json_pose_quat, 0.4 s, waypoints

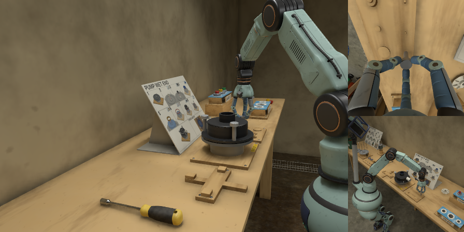R 312 -441 77, 0 -1 -100, 86 -52 1, 25, tips 0 -20 147, 18 10 147, -18 11 147. Base. Camera 86 792 372, 42 -88 -23, -91 -42 -4
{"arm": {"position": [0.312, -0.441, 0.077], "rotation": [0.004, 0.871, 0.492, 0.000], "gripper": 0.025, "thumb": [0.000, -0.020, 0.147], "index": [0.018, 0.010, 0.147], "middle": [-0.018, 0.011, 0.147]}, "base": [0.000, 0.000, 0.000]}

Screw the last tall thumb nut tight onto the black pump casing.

{"arm": {"position": [0.312, -0.441, 0.076], "rotation": [0.000, 0.871, 0.492, 0.003], "gripper": 0.009, "thumb": [0.000, -0.013, 0.144], "index": [0.009, 0.005, 0.142], "middle": [-0.009, 0.005, 0.143]}}
